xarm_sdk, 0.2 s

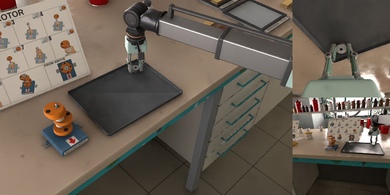R 274 -806 923, 0 0 -100, 87 -50 0, 29. Base. Camera 994 -50 1746, -53 -50 -69, -72 70 4
arm.set_servo_cartesian([274.4, -805.6, 923.3, -179.7, 0.0, 60.0])
arm.set_gripper_position(256)
base.move(0.0, 0.0, 0.0)

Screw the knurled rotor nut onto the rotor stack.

arm.set_servo_cartesian([274.4, -805.6, 927.3, -179.7, 0.0, 61.0])
arm.set_gripper_position(169)
base.move(-0.2, 0.0, 0.0)
